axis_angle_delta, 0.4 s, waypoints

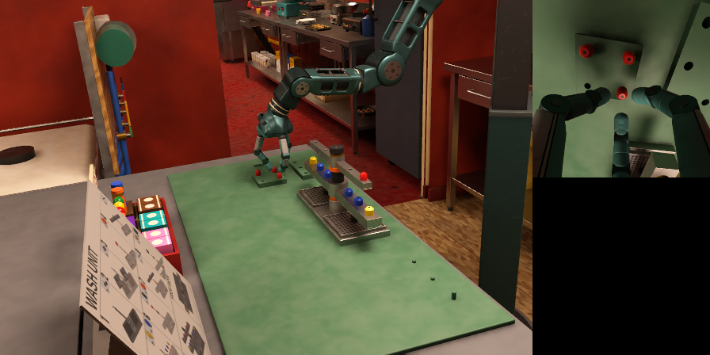R 476 323 943, 0 0 -100, -96 -29 0, 30, tips 0 -23 152, 20 11 152, -20 11 152. Base. Camera -92 1678 1487, 38 -85 -37, -92 -38 -9

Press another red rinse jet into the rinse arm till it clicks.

position: -0.2 -0.1 -2.2; rotation: -0.02 -0.73 -0.69 0.7; gripper: 1.7; thumb: 0.0 0.7 0.0; index: -0.6 -0.3 0.0; middle: 0.6 -0.3 0.0
